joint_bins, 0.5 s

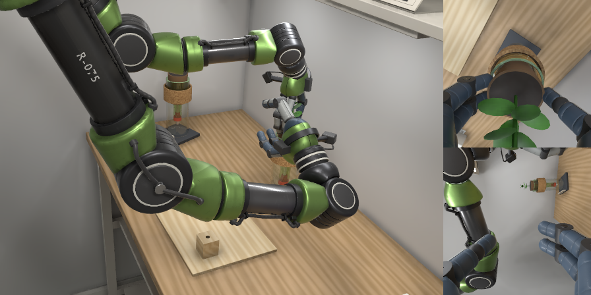R joints 5 17 58 125 -104 78, 544 -33 347, 1 100 -5, 5 -5 -100, 50, tips 0 -34 145, 12 33 147, -12 33 147. L joints -13 33 62 -28 -65 -132, 715 123 237, 1 -2 -100, 87 50 0, 56, tips 0 37 145, 12 -36 146, -12 -37 147. Torso joints 842. Camera 47 -803 778, 40 78 -48, 90 -43 5

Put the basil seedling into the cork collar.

128 128 128 128 128 128 100 128 128 128 128 128 128 128 128 128 128 128 125 127 131 129 83 128 130 128 128 127 128 128 127 128 128
